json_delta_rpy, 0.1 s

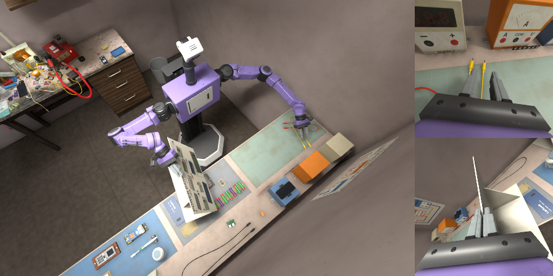R 485 -369 390, 81 9 -58, -27 -82 -50, 7. L 680 477 64, 75 -26 -61, -33 -94 0, 30. Base. Camera 814 -382 1363, -37 22 -90, 59 80 -5

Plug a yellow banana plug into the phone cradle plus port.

{"right": {"grip": 0.00}, "left": {"position": {"x": 9.8, "y": -3.3, "z": -6.5}}}
